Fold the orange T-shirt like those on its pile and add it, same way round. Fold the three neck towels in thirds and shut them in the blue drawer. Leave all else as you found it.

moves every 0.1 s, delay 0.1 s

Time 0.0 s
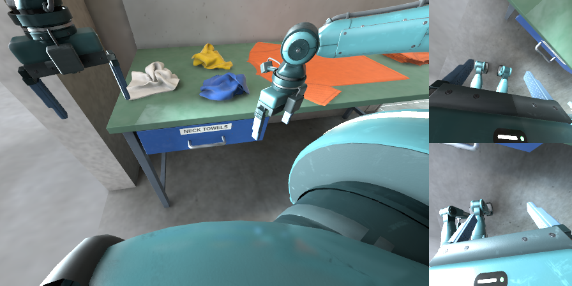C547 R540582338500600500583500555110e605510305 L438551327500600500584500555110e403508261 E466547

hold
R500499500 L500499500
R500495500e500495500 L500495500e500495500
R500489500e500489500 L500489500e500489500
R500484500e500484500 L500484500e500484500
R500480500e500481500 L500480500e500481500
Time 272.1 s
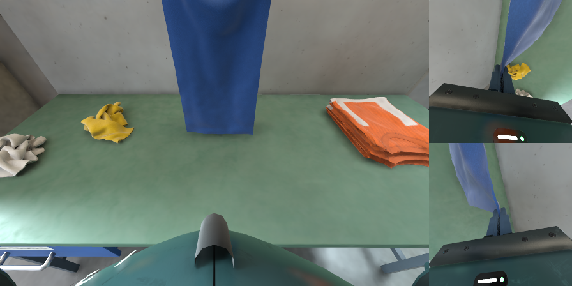C544 R531504382488581558505442581003e575507303 L471504383475578557490556418003e445484292 E500545

R500518487497499502500 L499518485498498504500e491495494
R500518481496500501500 L499517480496499500500
R500517478496500500500 L500517478496499500500
R500517478496499500500 L500517478496499500500
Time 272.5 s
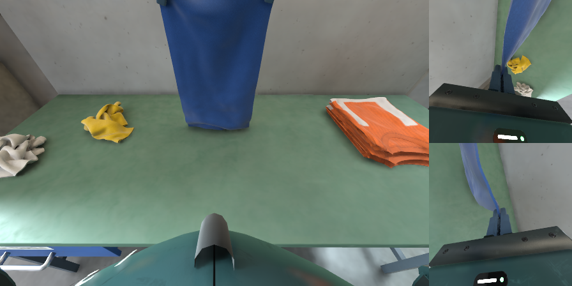C544 R531511376485582555507445584003e583513303 L470511376468578554489554416003e440481289 E500545

R500517479495499500500 L500518478495499500500
R500518479495500500500 L500518479495499499500
R500518479495500500500 L500518479495499499500
R500519479495500500500 L500518479495499500500
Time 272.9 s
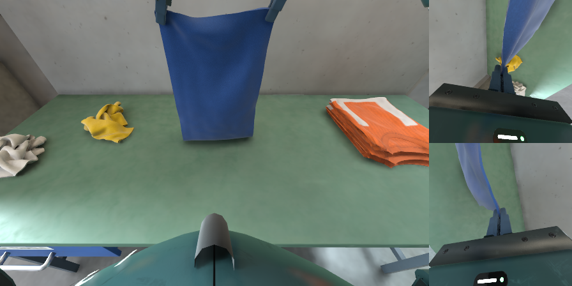C544 R531518367484585550506450586003e587516303 L470518368468581549490549413003e436479287 E500545

R499519479495499500500 L500519479495499500500
R500519480496499500500 L500519479495500500500
R500518480496500500500e511506496 L500518479495500500500
R500518479495500500500e513501493 L500518479496499500500
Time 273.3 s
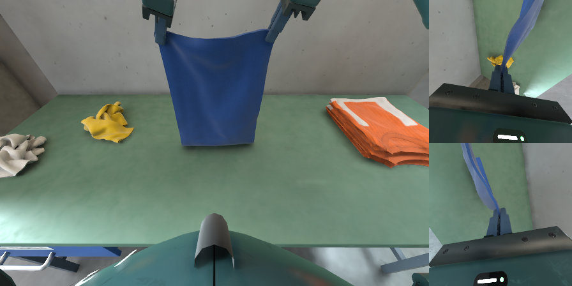C544 R531526358484588545505455589003e592521302 L470526359468584544491543410003e432478285 E500545

R500518479495500500500e513499492 L500518479496499500500
R500518480496500500500e511503494 L500518479496499500500
R499519480496499500500e509507496 L500519479496499499500
R500519480495499500500e509508496 L500519480495499499500
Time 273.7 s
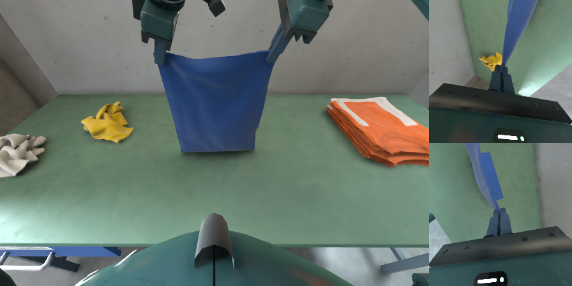C544 R530534349484590540505461592003e598522299 L470534350467586539492538408003e429477283 E500545

R500519479495500500500 L500519480495499500500
R500519480495500500500 L500519479495499500500
R499519480495499500500 L500519479495499500500
R500518480495499500500 L500518480495500500500
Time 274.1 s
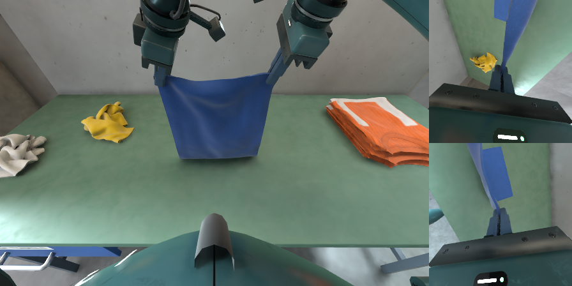C544 R530544339483593533504468594003e602527297 L469544340467589532493532405003e426478283 E500545

R500518480495500500500 L500518480495500500500
R500519479495500500500 L500519479495499500500
R500519480495500500500 L500519479495499500500e501499499
R500519480495499500500 L500519479495499500500e501499500
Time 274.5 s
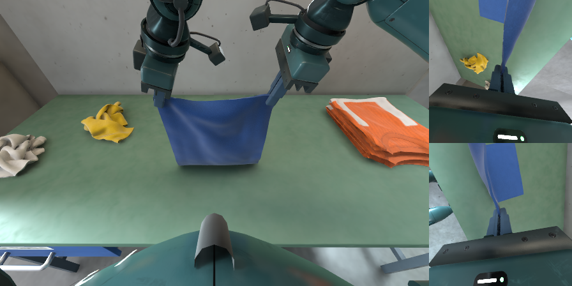C544 R530552330483595527504474596003e605531295 L469552331466591526494525403003e426478283 E500545

R500519480495499500500 L500519480496499500500
R500519480496500500500 L500519480495499500500
R499519480496500500500 L500519480495499500500
R499519480495499500500 L500519479495499500500
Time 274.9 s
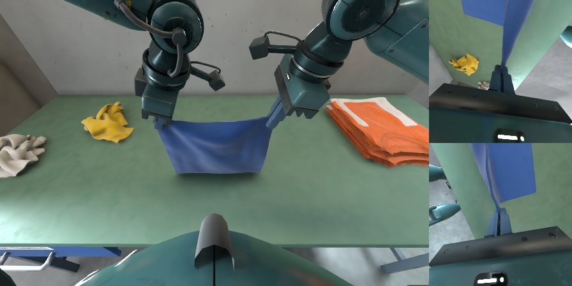C544 R530560321483596521504480598003e608535293 L469560322466592519495519402003e426479284 E500545

R500519480495499500500 L500519480496500500500e505499499
R500519480495500500500 L500519480496500500500e506498499
R500518481495500500500 L500518480495499500500
R500516484496499500500 L500516483496499499500
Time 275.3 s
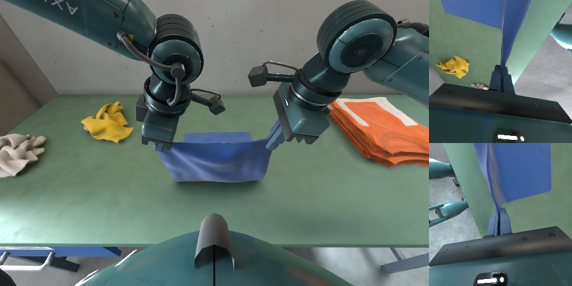C544 R530568314483597515503486599003e609538292 L469568315466593515496514401003e428478284 E500545

R500514486497499500500 L500513486497499499500
R500511489498500500500 L500510489497500500500
R500507493498500500500 L500507493
R500503497498500500500 L500504497
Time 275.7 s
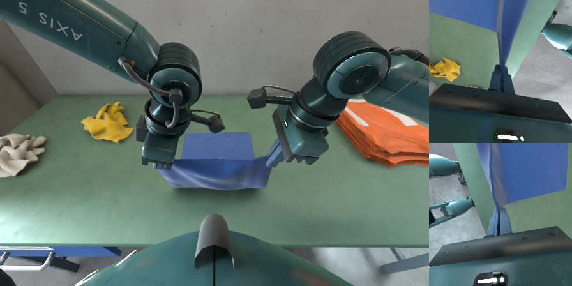C544 R530574307483598510502490599003e611541290 L469574308466594509497509400003e429480286 E500545

R500501498
L500500499
R500500500
hold
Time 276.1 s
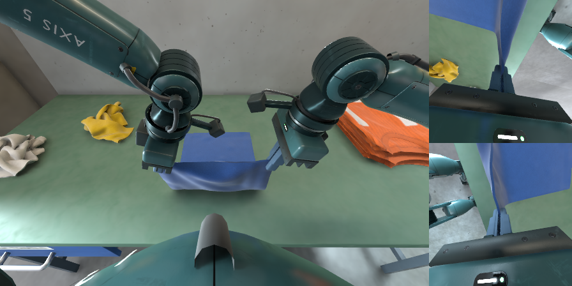C544 R530575306483598509502491600003e611541290 L469575307466594509497509400003e429480286 E500545

hold
hold
hold
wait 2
R501504500498500500500 L500504500498499500500
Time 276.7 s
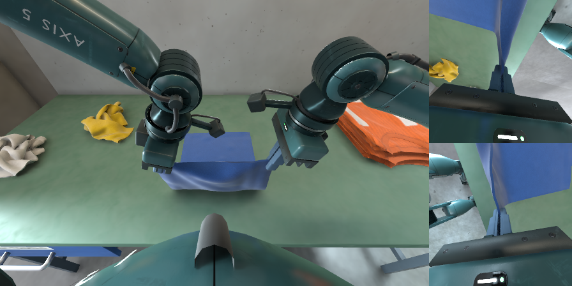C544 R530575307483598509502491600003e611541290 L469575307466594509497509400003e429479286 E500545

R501508500497500500500 L501508500497499499500
R502512501495500499500 L501512501495499498500
R503516502494499499500 L501515501493499498500
R503521502492499499500 L502520502492498497500
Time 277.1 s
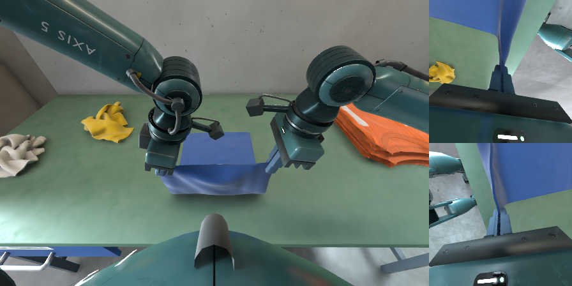C544 R531580307483599502502498600003e611544290 L469579308468595502498502400003e429483290 E500545

R503524503491500499500 L502524503491498496500
R502525505490499499500 L501525504490498496500
R501524506490499499500 L500524505490498497500
R501524508490499499500e494508504 L500523508490498497500
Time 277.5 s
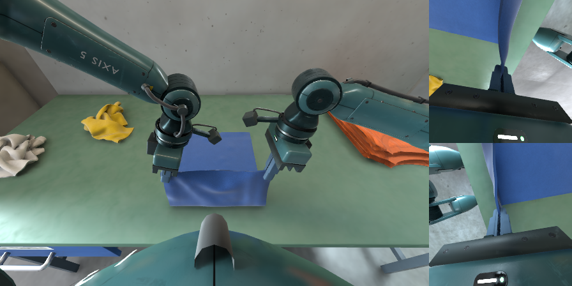C544 R531589309485598490501510599003e610548290 L470589309472595489501489401003e428490296 E500545

R500522510491499499500 L500522510491499497500
R500521513491499499500 L500521512491499497500
R500520514491499499500 L500520514491499497500
R501519515491500499500 L499519515492498498500
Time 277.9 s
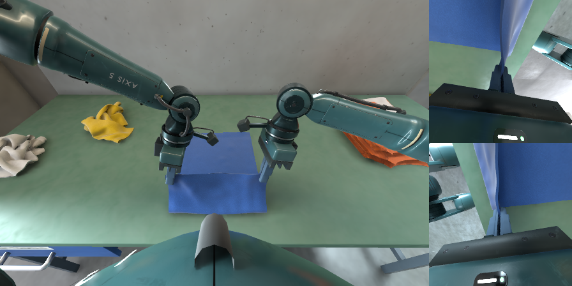C544 R532600314486596474499526596003e605554293 L470599315477594474502473404003e427504305 E500545

R500518515492500499500 L499518515492498498500
R500517516492499499500 L500518516492499498500
R500517517492499499500 L500518517492499497500e501531511
R500516518493500499500 L500516518493499497500e499534510
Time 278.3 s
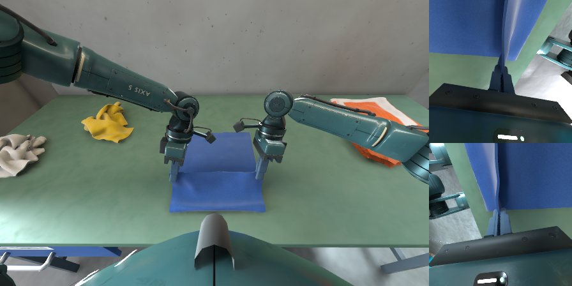C544 R532606320488592463499537593003e600556296 L470606321480591463503463407003e428512309 E500545

R500515518493500499500 L500515519493499498500e502531508
R501514519493499499500 L500514520493499498500e506532508
R501513520494499499500 L501513519494499498500e506531506
R500511518495500499500 L500512517495499498500e507526504
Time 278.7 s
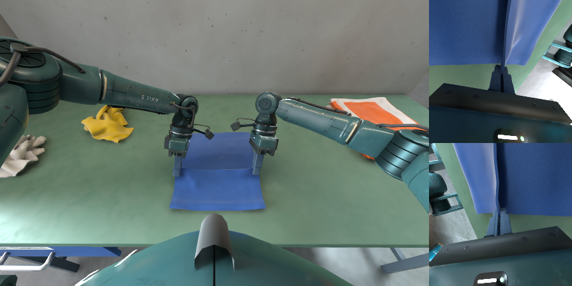C544 R532614330490587452499548588003e590559302 L470613330484587452503452412003e429530313 E500545

R500508514496500499500 L500509514495499499500
R500506510497499499500 L500506511
R500504508498500499500 L500505508498500499500
R500502504
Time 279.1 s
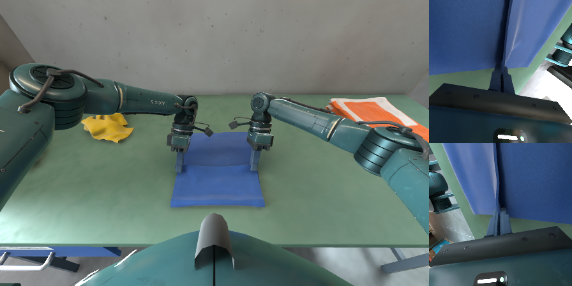C544 R532616334491585448499552585003e584560304 L470616335486584448503448415003e433535314 E500545

hold
R500500500
hold
hold
R500500500501500500500 L500500501501500500500
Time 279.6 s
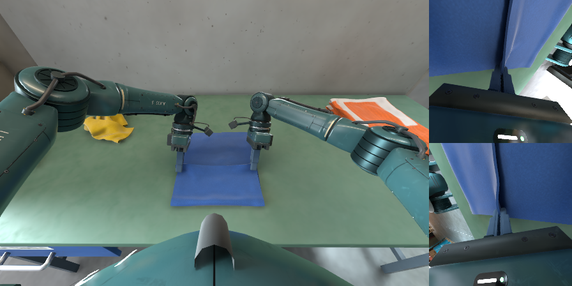C544 R532617335491585448499552585003e583560305 L470617336486584448503448415003e433536314 E500545

R500499501503499500510 L500499501503500500510
R500498502505499499507 L500498502505500500507
R500498502506500499515 L500498503506500499509
R500499504508500499500 L500499505508501499500
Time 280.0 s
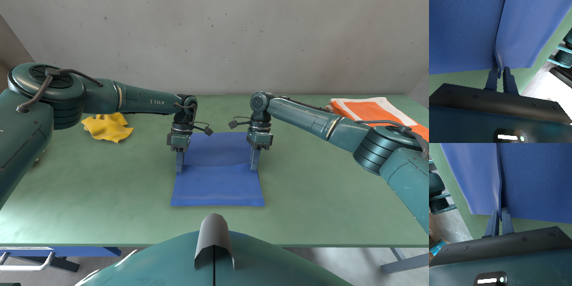C544 R532616336492588453499547588013e585559304 L470616336487587452502452412009e431534314 E500545

R501500506510500499510 L501500507510501499512
R500500509511500499500 L500500509511500498500
R501500511511500498514 L500500511511500497505
R500500513510500498500 L501500514511501497500
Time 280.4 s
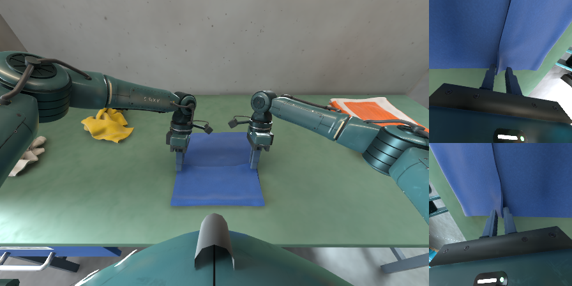C544 R532616338493593464500536593019e587558303 L470616339488593464501464407022e429530313 E500545

R501501516510500499500 L501500516511500498500
R501501519511500499500e501492502 L502501518510500498500
R500500522511500498500e498492503 L502500521510500497500
R499499525509500498500 L503499526509500497500
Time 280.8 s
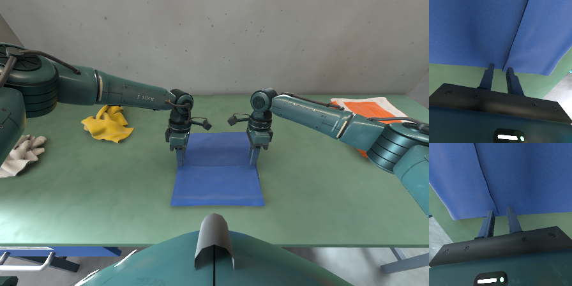C544 R532616346496598482500518598027e588555304 L471616347492598481499481402027e426527312 E500545

R498499527507500498500 L505499529507500497500
R498499529507500498500 L506500529507500498500
R498499529506500498508 L506500528507500498508
R498498529505500499500 L505499529505500498500
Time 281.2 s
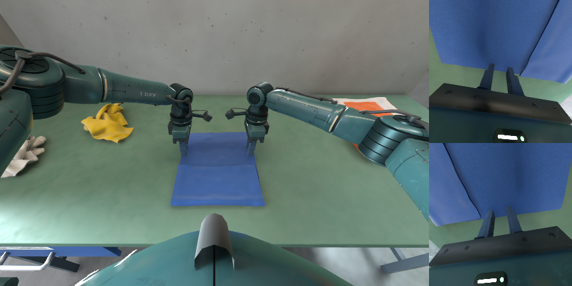C544 R532616358499600492501508600027e581554307 L473616359496600493499492400027e430530313 E500545

R498499529504500500500 L504499529503500498500
R498499528503500500500 L505500528503500499500
R497499527502500500500 L505500528
R498499524502500500500 L504500525502500499500
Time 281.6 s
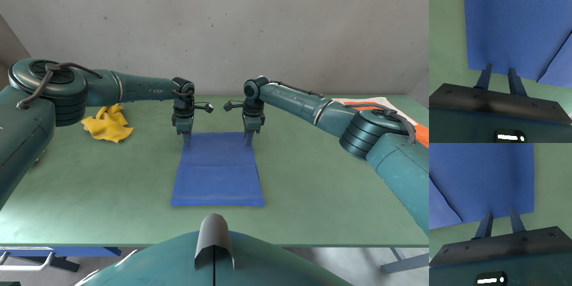C544 R531615371500600497501503600035e570553310 L476615372498600497499497400035e439536314 E500545

R499500521 L503500521
R499500515502500500500 L501499515
R499500510 L501500510501500500500
R500500506 L501500506
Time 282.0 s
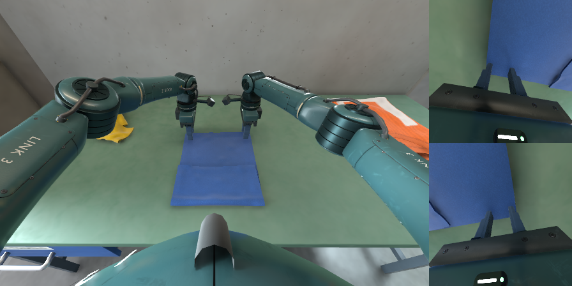C544 R530615379499600499501501600035e561552311 L477615380500600498499498400035e447542314 E500545

hold
hold
hold
R501503500 L500503500
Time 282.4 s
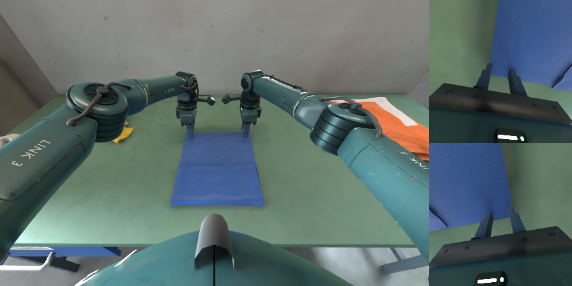C544 R530615380500600499501501600035e560552312 L477615381500600499499499400035e448543314 E500545

R501507501500501499500 L500506500501500500500
R500509502 L500508500
R500508502 L500508500
R500506501501500500500 L500506500
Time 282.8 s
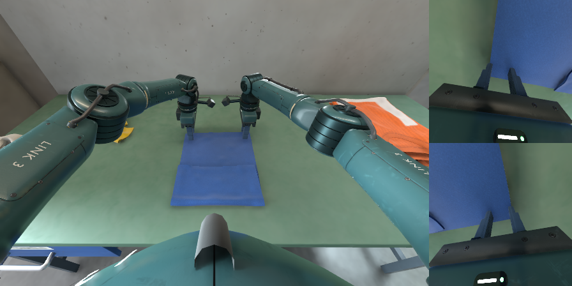C544 R531618380500600499502501600035e558553311 L477618381500600500499500400035e448544314 E500545

R501504501 L500504500
hold
R500501500
hold
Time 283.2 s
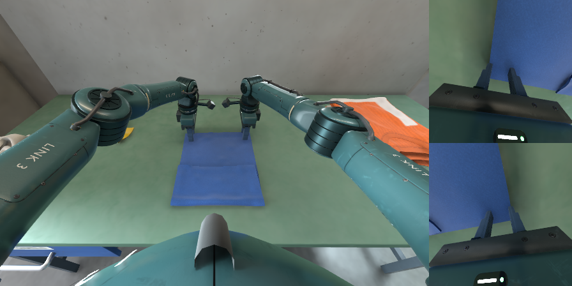C544 R531619381500600500502500600035e558554311 L477619381500600500499500400035e449545314 E500545

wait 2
R500501500 L500501500
R500502500 L500502500
R500503500 L500503500
R500504500
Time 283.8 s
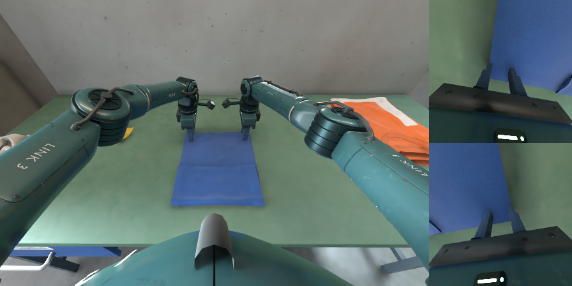C544 R531620381500600500502500600035e558554311 L477619381500600500499500400035e449545314 E500545

R500504500 L500503500
R500504500500500500495 L500503500500500500494
R500504499 L500503499
R500503498499500500495 L500504499500500500496
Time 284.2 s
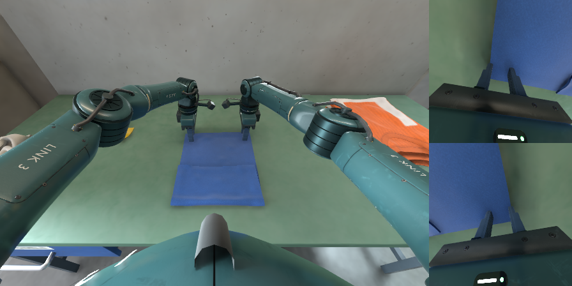C544 R531620381500600501502499600030e558554312 L477619381500600500499500400029e448545314 E500545

R500504498 L500504498
R500504498500500500495 L500504498500500500495
R500504497 L500504497
R501504497500500500495 L500504497500500500495
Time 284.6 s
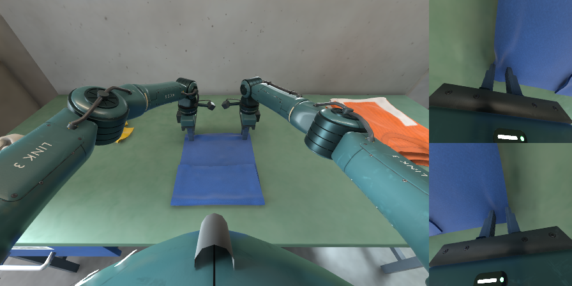C544 R530620380500600501502499600021e560554311 L477619380500600501499501400022e447544314 E500545

R501504497 L500504497
R501505497499501500495 L499504498500500500495
R500504497 L499504497
R500505497499500500493 L499504497499500500494
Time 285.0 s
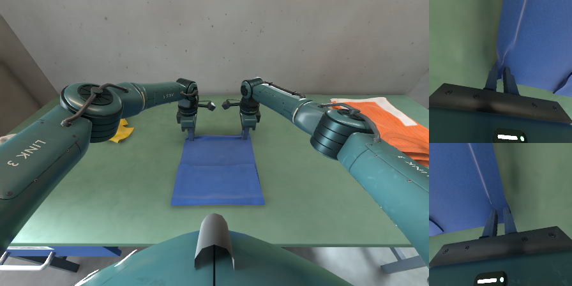C544 R531620379500600501502499600013e562555311 L477619379500600501499501400012e444543315 E500545

R500504496500500499494 L499504496499500500494
R501504495500500499500 L499504495
R501504496
R501504498499500500500
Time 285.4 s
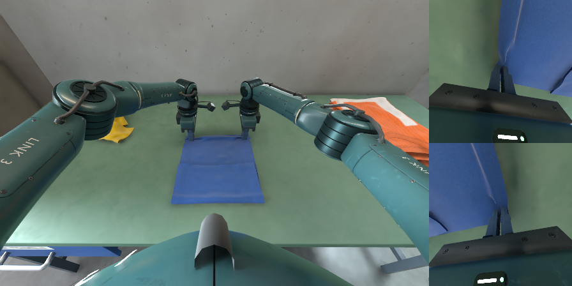C544 R530620378500600501502499600005e564555311 L477619378500600501499501400005e443541315 E500545

hold
hold
hold
R500501498 L499501498
R500497497500500500500 L498497497500500501500
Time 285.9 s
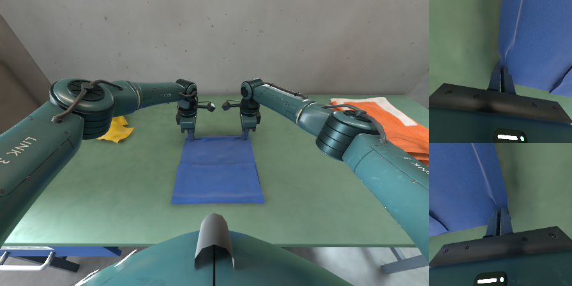C544 R530620377500600501502499600005e565555311 L477619377500600501499501400005e442541315 E500545

R501491495501500500500 L498492495501500501500
R501486493502500500500 L499487493502500500500
R500483489503500500500 L499483489503500500500
R500481486503500500500 L499482486504500500500
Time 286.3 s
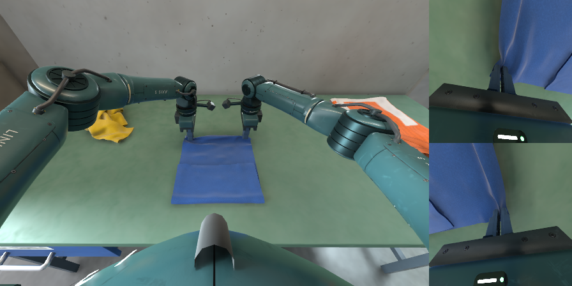C544 R530616374500600503502497600005e570554310 L477615374500600503499503400004e438536314 E500545

R500482484504500500500 L500482483504500500500
R500484482504500500500 L500484481504500500500
R500486480504500500500 L500486480504500500500
R500487479504500500500 L499487479504501500500
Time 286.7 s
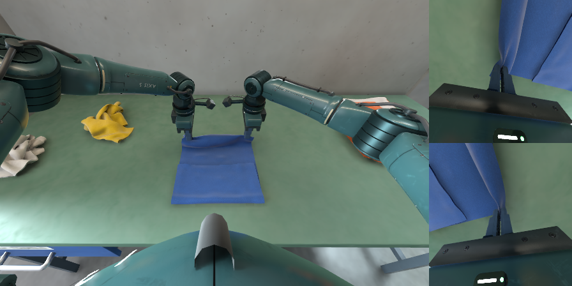C544 R530608367500600509502491600005e581552308 L477608367500600510499510400004e429525312 E500545

R500489478504500500500 L499489478504501500500
R500491477504500500500e518496493 L500492477504500500500
R500494477504500500500e518496492 L501494476504500500500
R500495477504500500500 L500494476504500500500
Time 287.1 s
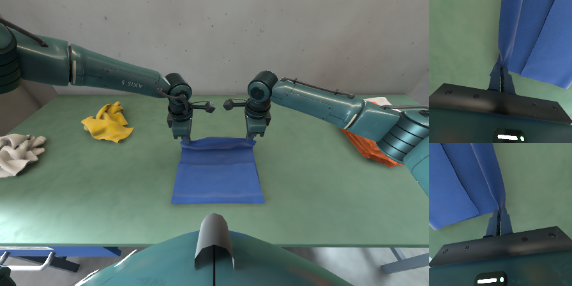C544 R530603356500599517502483598005e592550303 L477603356500598517498517402004e422514308 E500545

R500496476504500499500 L500495476504500500500
R500497476503499499500 L500497476504500500500
R500499481503500500500 L499498480503500500500e492495495
R500500487502500500495 L500499486e491502498
